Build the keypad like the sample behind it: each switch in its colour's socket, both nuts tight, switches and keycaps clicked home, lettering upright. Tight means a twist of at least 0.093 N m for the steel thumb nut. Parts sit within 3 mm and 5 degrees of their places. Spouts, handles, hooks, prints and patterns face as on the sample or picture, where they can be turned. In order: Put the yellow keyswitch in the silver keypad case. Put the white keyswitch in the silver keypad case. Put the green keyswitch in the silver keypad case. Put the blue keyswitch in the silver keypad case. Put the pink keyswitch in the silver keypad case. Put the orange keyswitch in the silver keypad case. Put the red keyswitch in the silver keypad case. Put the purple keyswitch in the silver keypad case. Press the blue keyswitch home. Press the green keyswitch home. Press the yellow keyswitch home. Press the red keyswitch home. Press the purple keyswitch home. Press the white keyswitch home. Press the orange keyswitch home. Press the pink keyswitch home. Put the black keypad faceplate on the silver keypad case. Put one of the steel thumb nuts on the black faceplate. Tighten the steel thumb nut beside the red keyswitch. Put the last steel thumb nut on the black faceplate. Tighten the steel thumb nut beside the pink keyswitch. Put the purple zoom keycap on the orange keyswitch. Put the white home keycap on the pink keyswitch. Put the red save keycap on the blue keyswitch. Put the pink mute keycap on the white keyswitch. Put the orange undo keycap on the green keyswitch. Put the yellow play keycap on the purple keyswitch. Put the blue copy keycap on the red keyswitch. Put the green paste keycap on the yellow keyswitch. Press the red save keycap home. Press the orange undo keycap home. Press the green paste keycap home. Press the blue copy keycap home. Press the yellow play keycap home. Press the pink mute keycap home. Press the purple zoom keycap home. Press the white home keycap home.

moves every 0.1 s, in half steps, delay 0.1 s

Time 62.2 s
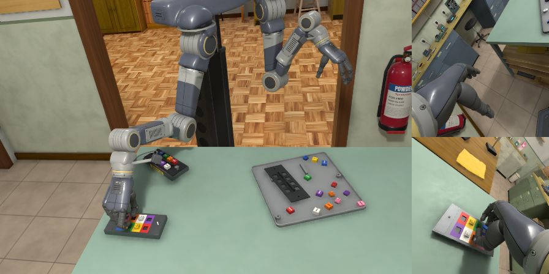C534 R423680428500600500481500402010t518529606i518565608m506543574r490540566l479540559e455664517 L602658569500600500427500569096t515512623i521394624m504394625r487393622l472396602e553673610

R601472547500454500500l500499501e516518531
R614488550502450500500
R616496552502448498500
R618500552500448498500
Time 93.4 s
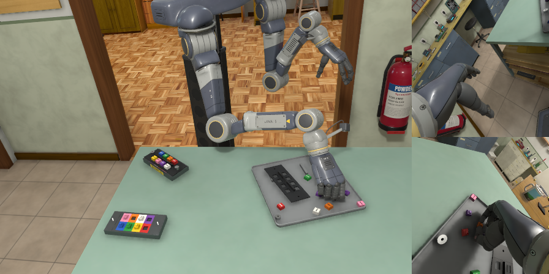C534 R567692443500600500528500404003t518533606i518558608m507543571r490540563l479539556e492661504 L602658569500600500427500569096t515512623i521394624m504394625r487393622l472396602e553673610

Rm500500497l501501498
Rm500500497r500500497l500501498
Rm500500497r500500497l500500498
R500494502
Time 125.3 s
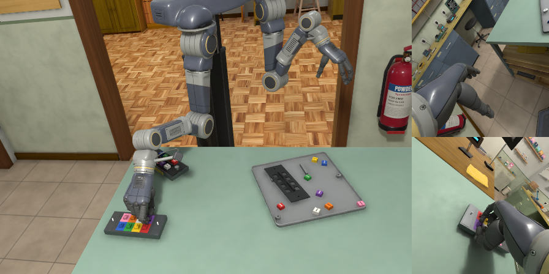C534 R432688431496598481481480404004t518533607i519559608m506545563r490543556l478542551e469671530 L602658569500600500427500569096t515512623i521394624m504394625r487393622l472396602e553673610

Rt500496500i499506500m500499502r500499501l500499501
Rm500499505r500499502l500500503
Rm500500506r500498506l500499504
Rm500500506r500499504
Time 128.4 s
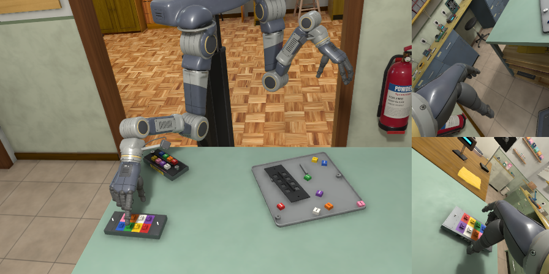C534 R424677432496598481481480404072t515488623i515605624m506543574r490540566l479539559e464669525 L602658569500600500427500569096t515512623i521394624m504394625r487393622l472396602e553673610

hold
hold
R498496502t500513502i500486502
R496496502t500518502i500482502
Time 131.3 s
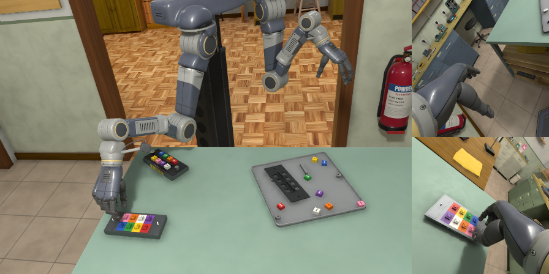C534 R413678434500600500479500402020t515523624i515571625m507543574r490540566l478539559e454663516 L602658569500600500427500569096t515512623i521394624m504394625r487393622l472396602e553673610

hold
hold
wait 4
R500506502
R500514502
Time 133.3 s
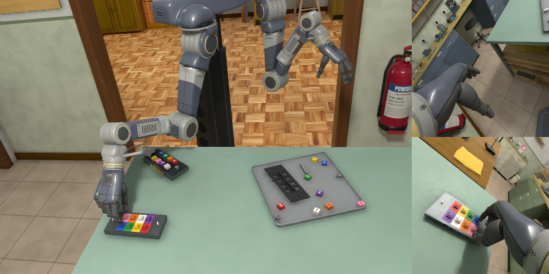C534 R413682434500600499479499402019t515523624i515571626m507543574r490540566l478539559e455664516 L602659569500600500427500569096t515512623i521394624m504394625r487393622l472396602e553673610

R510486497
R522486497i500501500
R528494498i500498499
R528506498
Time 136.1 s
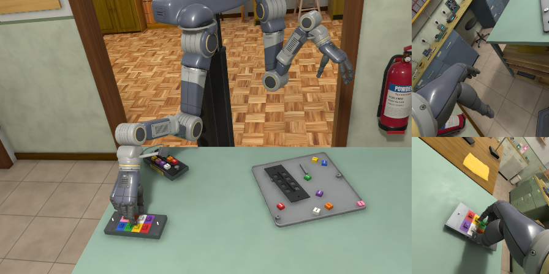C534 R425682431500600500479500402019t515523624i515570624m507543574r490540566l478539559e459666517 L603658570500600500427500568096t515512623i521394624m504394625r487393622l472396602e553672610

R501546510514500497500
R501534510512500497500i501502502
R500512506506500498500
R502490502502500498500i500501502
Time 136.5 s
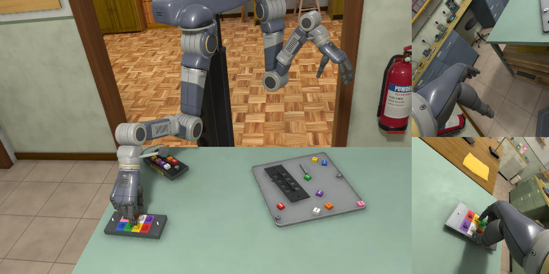C534 R425682431500600500478500402020t515522624i515572626m507543574r490540566l478539559e459666518 L602658569500600500427500569096t515512623i521394624m504394625r487393622l472396602e553673610

R512484497
R522486497500500500500
R528496498i500499499
R526506498
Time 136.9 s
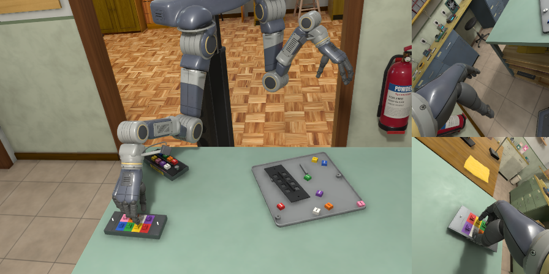C534 R429680430500600500479500402020t515522624i515572626m507543574r490540566l478539559e460666517 L602658569500600500427500569096t515512623i521394624m504394625r487393622l472396602e553673610

R516518501504500500500
R504530504506500500500
R500538506510500497500
R503550510514498495500
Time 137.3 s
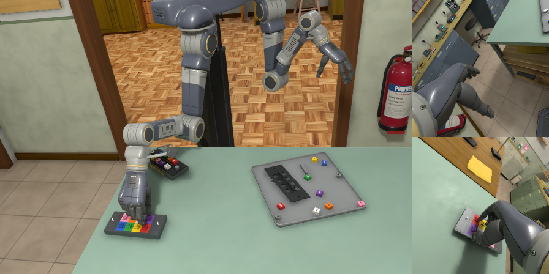C534 R431682429500600501478501402019t515523624i515570624m507543574r490540566l478539559e461666517 L602658570500600500427500569096t515512623i521394624m504394625r487393622l472396602e553672610

R503554512i499501501
hold
R503552512514500497500i500501502
hold
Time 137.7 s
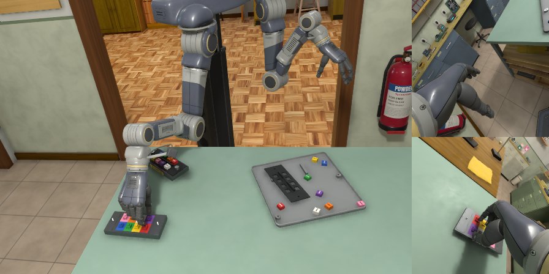C534 R431682429500600500479500402019t515522624i515570624m507543574r490540566l478539559e461666517 L603658570500600500427500569096t515512623i521394624m504394625r487393622l472396602e553672610

R501544510514500497500
R501534510510500497500i500502502
R500512506506500498500i500502502
R500490502502500498500
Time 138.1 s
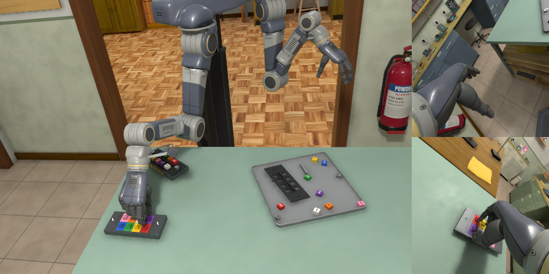C534 R432681430500600500479500402020t515522624i515572626m507543574r490540566l478539559e462667518 L602658569500600500427500569096t515512623i521394624m504394625r487393622l472396602e553673610

R498486500
R498486500i500499500
Ri500498499
R500494504
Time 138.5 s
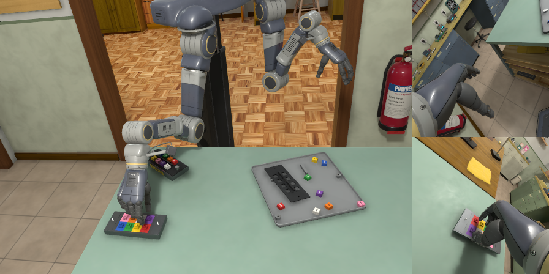C534 R431680430500600500479500402020t515523624i515572626m507543574r490540566l478539559e461666517 L602658569500600500427500569096t515512623i521394624m504394625r487393622l472396602e553673610

hold
hold
R503500518
R506500534
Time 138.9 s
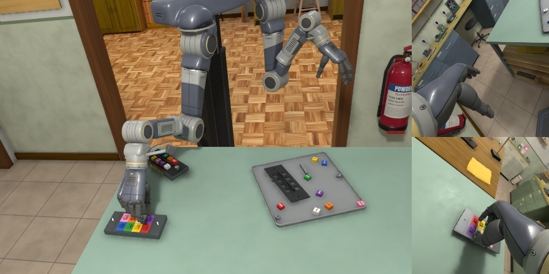C534 R432680431500600501479501402020t515523624i515571626m507543574r490540566l478539559e462666518 L602658569500600500427500569096t515512623i521394624m504394625r487393622l472396602e553673610

R509504539
R509510538
R504518526502500500500
R501526512506500500500
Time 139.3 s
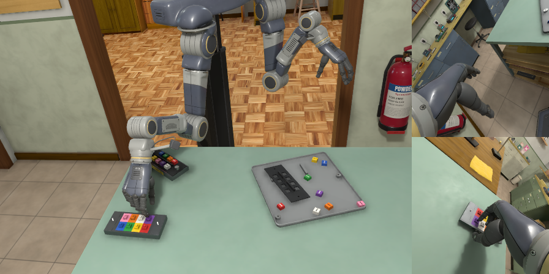C534 R433681438500600500479500402020t515523624i515571625m507543574r490540566l478539559e465669523 L602658569500600500427500568096t515512623i521394624m504394625r487393622l472396602e553673610

R501538508510500497500
R501550508512500497500
R501552510514500495500
R501552510514500495500
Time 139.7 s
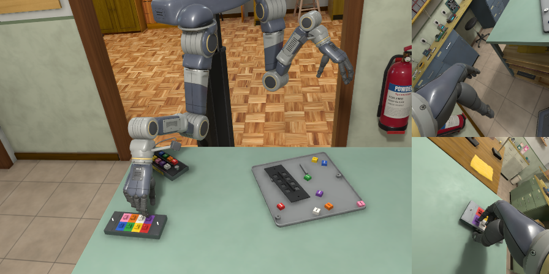C534 R433682438500600500479500402020t515523624i515571624m507543574r490540566l478539559e465669523 L603658570500600500427500569096t515512623i521394624m504394625r487393622l472396602e553672610

hold
R501550510
R501542510514500497500
R501532510512500497500i501501502
R498510506506500498500e494500504
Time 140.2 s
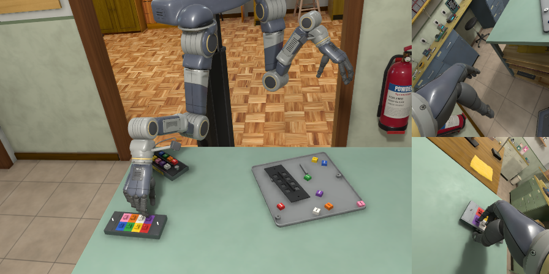C534 R433682438499600499479499402020t515523624i515571624m507543574r490540566l478539559e465669523 L603658570500600500427500569096t515512623i521394624m504394625r487393622l472396602e553673610

R496490504502500498500i501501502
R488486503i500500501
R476486506
R473496510500500500500i499499499
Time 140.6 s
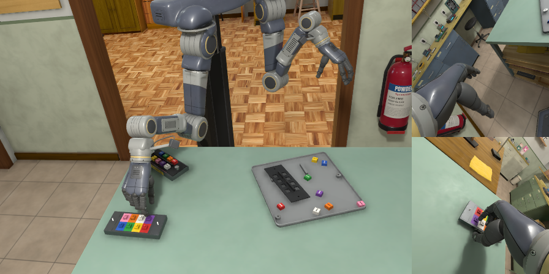C534 R431680438500600500479500402020t515522624i516572627m507543574r490540566l478539559e463669523 L602658569500600500427500569096t515512623i521394624m504394625r487393622l472396602e553673610

R474506508
R484520507504500500500
R494528506506500500500
R501536508508500499500
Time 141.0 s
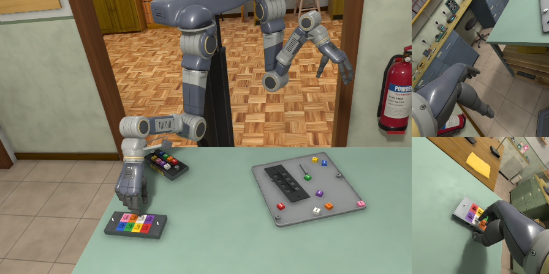C534 R427682439500600500479500402019t515522624i515570625m507543574r490540566l478539559e462668523 L602658569500600500427500568096t515512623i521394624m504394625r487393622l472396602e553672610

R501550510512500497500
R501552510514500495500
hold
R501552510
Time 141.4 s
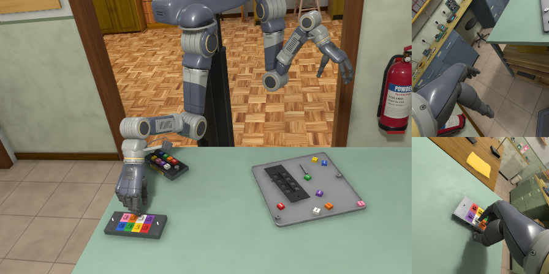C534 R427682439500600500479500402019t515522624i515570624m507543574r490540566l478539559e462668523 L603658570500600500427500569096t515512623i521394624m504394625r487393622l472396602e553672610

R501550512
R501544512514500497500i500502502
R501532510510500497500
R500510506506502498500i500502502
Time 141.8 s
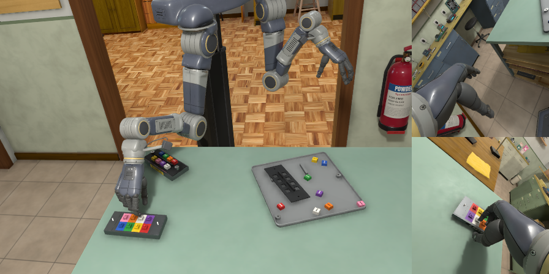C534 R427682439500600500479500402019t515522624i515570624m507543574r490540566l478539559e463668523 L603658570500600500427500569096t515512623i521394624m504394625r487393622l472396602e553673610

R496490504502502500500i500502502
R486486503500500500500
R476486506i500499500
R475496510
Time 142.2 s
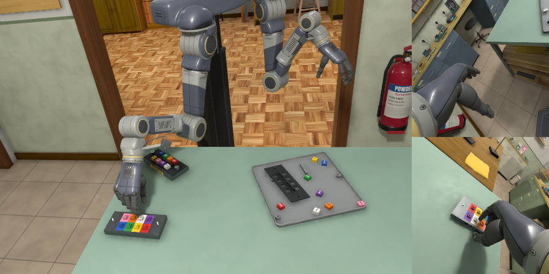C534 R425680439500600499479499402021t515522624i515573627m507543574r490540566l478539559e461668522 L602658569500600500427500569096t515512623i521394624m504394625r487393622l472396602e553673610

R477508510i500498499
R484518507504500500500
R494526506506500500500
R499538508510500499500
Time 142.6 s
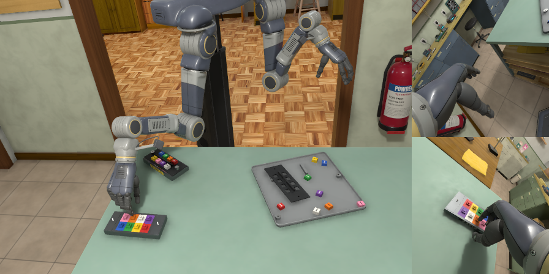C534 R421682440500600500479501402019t515523624i516570625m507543574r490540566l478539559e461667522 L602658569500600500427500568096t515512623i521394624m504394625r487393622l472396602e553672610

R501550512512500497500i499501500
R501554512514500495500
Ri499501501
hold
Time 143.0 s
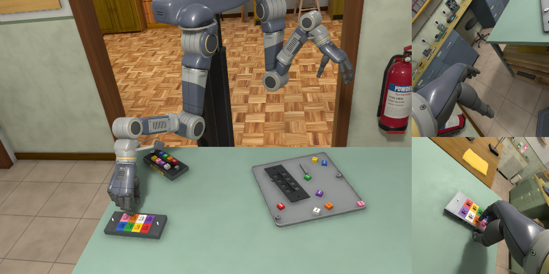C534 R421682440500600500479500402020t515522624i515571624m507543574r490540566l478539559e460667521 L603658570500600500427500568096t515512623i521394624m504394625r487393622l472396602e553672610

R499550512i500501502
R499544512512502497500
R499532510510502497500i500502503
R499510508506500498500i499502503
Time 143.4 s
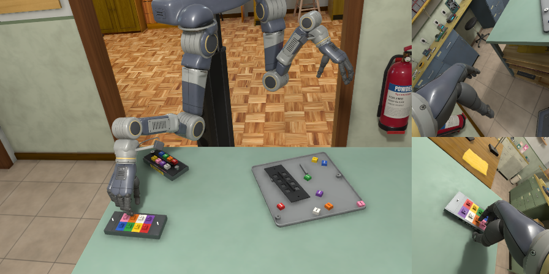C534 R421682440500600500479499402019t515522624i515570624m507543574r490540566l478539559e461668522 L603659570500600500427500569096t515512623i521394624m504394625r487393622l472396602e553673610

R496490504502500500500
R486486505
R476488506
R473498510i500500499e484494501
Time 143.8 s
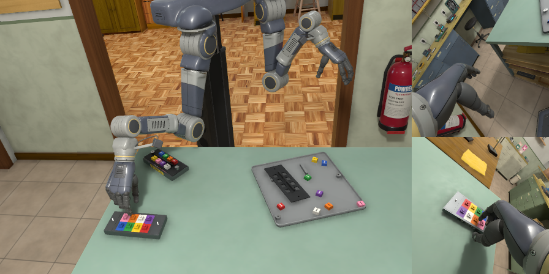C534 R419680441500600500479500402020t515522624i515572627m507543574r490540566l478539559e459667521 L602658569500600500427500569096t515512623i521394624m504394625r487393622l472396602e553673610

R477506510
R484518507502500500500i500499498
R496528506504500498500i500499499
R501538508508500497500
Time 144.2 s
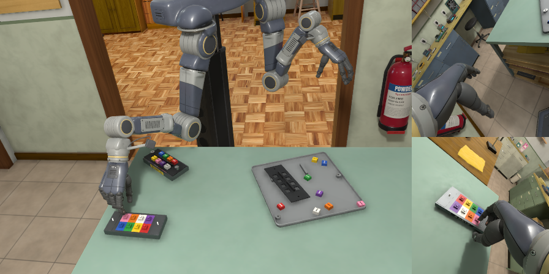C534 R415682441500600500479500402020t515523624i515571625m507543574r490540566l478539559e458666521 L602658569500600500427500568096t515512623i521394624m504394625r487393622l472396602e553672610

R501550512514500497500
R501552512
R501554512
Ri500499502
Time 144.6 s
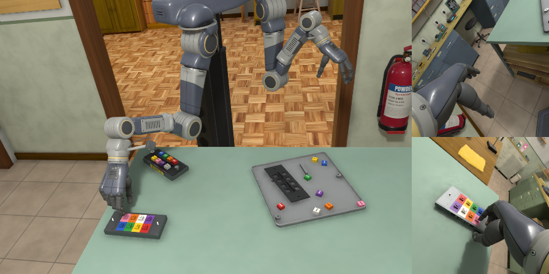C534 R415682441499600500479500402020t515523624i515571624m507543574r490540566l478539559e458666521 L603658570500600500427500568096t515512623i521394624m504394625r487393622l472396602e553672610

R501552512
R501544512514502495500
R501534510512502495500i500500502
R500510506506500498500
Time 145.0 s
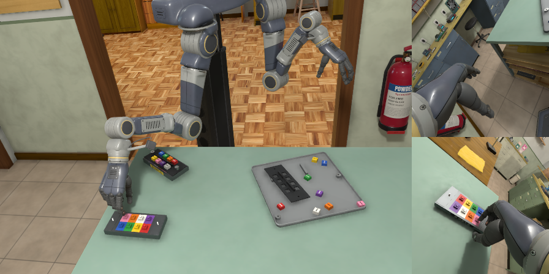C534 R415682442499600500479500402020t515523624i515571625m507543574r490540566l478539559e458667521 L603659570500600500427500569096t515512623i521394624m504394625r487393622l472396602e553673610

R500486504502500498500
R498468502
R500458502500500500500
R502472504i500500499
